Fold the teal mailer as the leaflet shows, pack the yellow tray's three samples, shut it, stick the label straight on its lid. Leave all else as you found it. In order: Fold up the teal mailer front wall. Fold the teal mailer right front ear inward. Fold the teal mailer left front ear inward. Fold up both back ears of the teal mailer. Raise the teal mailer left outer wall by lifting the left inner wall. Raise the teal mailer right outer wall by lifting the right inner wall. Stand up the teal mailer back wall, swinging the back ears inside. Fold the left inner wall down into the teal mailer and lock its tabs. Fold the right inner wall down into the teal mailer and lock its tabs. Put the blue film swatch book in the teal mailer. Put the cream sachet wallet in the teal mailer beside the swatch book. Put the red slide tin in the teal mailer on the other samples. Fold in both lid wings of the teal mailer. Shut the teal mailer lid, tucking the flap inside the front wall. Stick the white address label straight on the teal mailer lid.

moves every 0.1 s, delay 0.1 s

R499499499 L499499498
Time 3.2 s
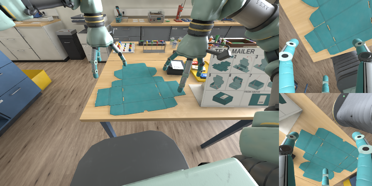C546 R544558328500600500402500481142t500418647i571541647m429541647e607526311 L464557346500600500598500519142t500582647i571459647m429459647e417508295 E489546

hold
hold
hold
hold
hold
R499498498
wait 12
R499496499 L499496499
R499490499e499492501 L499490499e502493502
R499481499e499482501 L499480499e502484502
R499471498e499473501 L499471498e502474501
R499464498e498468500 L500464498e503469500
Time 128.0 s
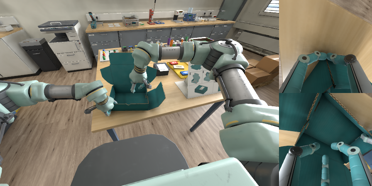C546 R490601356481597516402483489034t500475647i521513646m478512646e570540331 L456625332499596527411486543005t500510642i507500641m488495643e391556294 E489546

R430499492489501510500 Lt501481487i483513484
R432501493489501510500 Lt502481487
R436508493489501510500 Lt502481487m514508491
R443514494490501509500 Lt502481487
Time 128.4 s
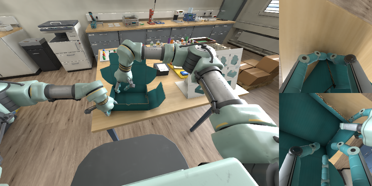C546 R468601353471596504404472493034t500475647i521513646m478512646e553545334 L456625332499596527411486543005t500510642i507500641m488495643e391556294 E489546

R461513495493501506500 Lt502481487i483513485m514509491
Lt502481487
Lt502481487i483512485
R500499498500500501500 Lt502481487
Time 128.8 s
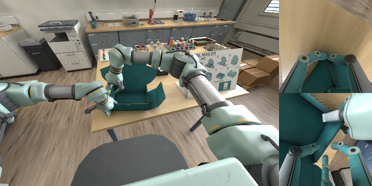C546 R458605352467594498406467495034t500475647i521513646m478512646e546550334 L456625332499596527411486543005t500510642i507500641m488495643e391556294 E489546

Lt502481487
Lt502481487
R503501501500501500500 Lt502481487
R505504502500503500500 Lt502481487i482511485m514510490
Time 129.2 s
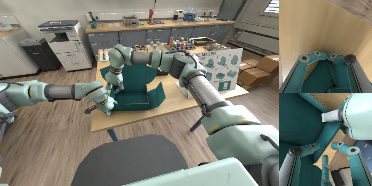C546 R458605352466594498406466496034t500475647i521513646m478512646e546551334 L456625332499596527411486543005t500510642i507500641m488495643e391556294 E489546

R507508503 Lt502481487
R506511502 Lt502481487
R504512500 L501499499500500502500t502481487i483511486
R503513499m500500501 L501499499500500505500t502481487
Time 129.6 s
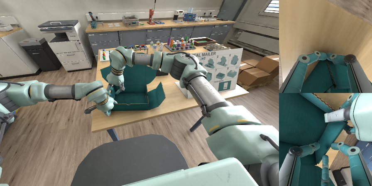C546 R459607353466594499406466498034t500475647i522513646m479513646e547552334 L456625332498596527411486543005t500510642i507499641m487495643e391556294 E489546

R502515499500501500500 L502499499500500508500t502481487
R502518499 L502499499500500510500t502481487i483510486m515511490
R502521499i501497501 L502499499500500511500t502482487
R501524498m498497502 L502500500500500511500t502481488i483510487
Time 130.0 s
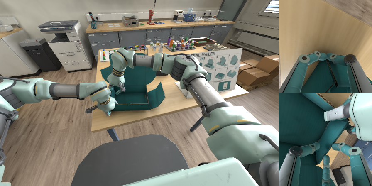C546 R459608355464593501407464498035t500475647i522517646m480515645e548554335 L455625332490596527412478543005t500510642i506499641m487495643e396553298 E489546

R501525497i500494501 L502500500500500511500t502481487m516511489
R501523497m497496503 L502501500500500511500t502481487
Rm498494502 L501501500500500509500t502481487i484509488
Ri501492502 Lt502481487i485508488
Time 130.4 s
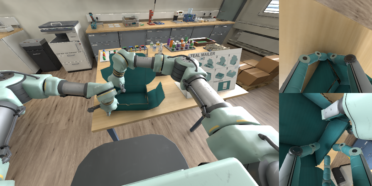C546 R458609355462593501407462498037t500475647i521518645m480518646e548555335 L455625333480594527415469543005t500511643i506500640m487495643e402551303 E489546

Rm497493502 Lt502480487
Ri501491502m497492502 L500500500500500502500t502480487i485507489m517512489
Ri501490502 Lt502480486
Ri501490502m497491502 Lt502480486
R502521498i502489502m496490502 Lt502480486i485506489m517513488
R502516498499500495500i502488502 Lt502480486
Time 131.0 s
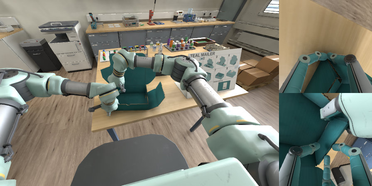C546 R458609355462592500408462498035t500475647i520516646m480516647e548555336 L455625333478594527416468544005t500511643i506500640m486495643e403550304 E489546

R503510498m495489502 Lt502480486i485506490
R503506499i503487501m495489501 Lt502480486
R503502499i504487501m495488500 Lt502480486
R504498499i505487500 Lt502480486i485505490
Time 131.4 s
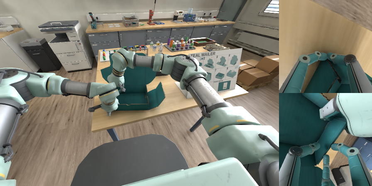C546 R458608354464593500407464498033t500475647i519514648m480514648e548554335 L456625332478594527416468544005t500511643i506500641m486494643e404550303 E489546

R505495499m494489499 Lt502481486m517514487
R505495499i507489499 Lt502481486
Ri506491499m496493499 Lt502482487m518516486
Ri505493498m497494499 L499500498t502482488i486505491m518518486
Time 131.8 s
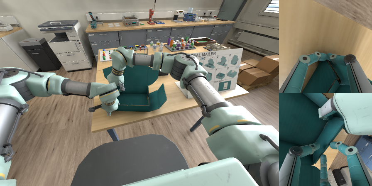C546 R459607354465594499406465498034t500475647i522508648m475506647e547552334 L456625332478594527416468544004t500509642i505499640m486492643e404549302 E489546

R503497497i504494498m500499499 Lt502482488
Ri503495498m500500499 Lt502482488
Ri503495498m502501499 Lt502482488i486504491m518519485
R504496499500502500500i499502499m503506500 Lt502482487
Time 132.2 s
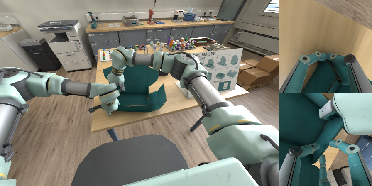C546 R459607353466594499406466498036t500475647i526503646m475506646e547552334 L456625332478594527416467544004t500509642i505500640m486492643e404549302 E489546

R508492500500506500500i497507501m502504500 Lt502482488
R509490500500507500500i496508501m502505500e508491500 Lt502482488i486503492m518519485
Ri497506501e505493500 Lt502482488
Rm501502500 Lt502482487m518520484
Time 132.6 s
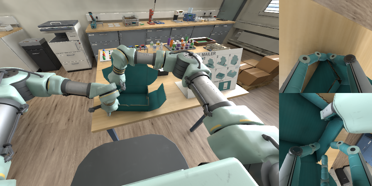C546 R462605354466594501406466504034t500475647i522512647m478512647e550550334 L456625332478594527416467544004t500510642i505500640m486493643e404549302 E489546

R502498499500501500500 Lt502483487i486502492
Lt502483488
Lt502483488
R500499499 Lt502483488i487502493
